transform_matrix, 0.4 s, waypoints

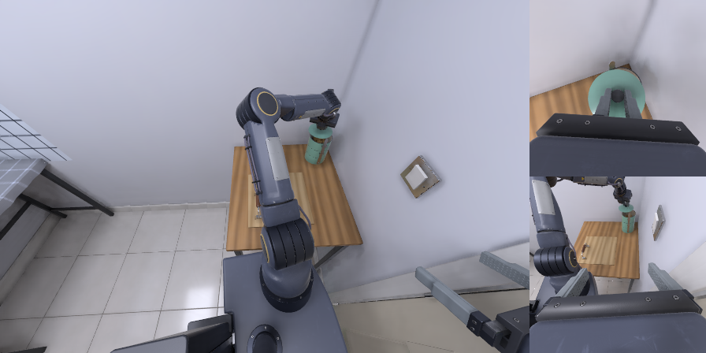R 297 75 463, 0 81 -59, 100 2 2, 110. L 370 722 247, 30 48 -83, 85 -53 0, 23. Base. Head 80 53. Camera -16 75 776, 10 60 -80, 99 -17 0
right matrix: -0.031 1.000 0.000 0.297 0.592 0.019 0.805 0.075 0.805 0.025 -0.593 0.463; gripper: 0.110
left matrix: 0.439 0.848 0.298 0.370 0.699 -0.530 0.480 0.722 0.565 -0.003 -0.825 0.247; gripper: 0.023
base: 0.000 0.000 0.000
head: 1.403 0.921

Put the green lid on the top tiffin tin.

right matrix: -0.031 1.000 0.000 0.296 0.592 0.019 0.806 0.075 0.806 0.025 -0.592 0.463
left matrix: 0.434 0.850 0.300 0.396 0.700 -0.528 0.482 0.743 0.568 0.001 -0.823 0.227; gripper: 0.000
base: 0.000 0.000 -0.001
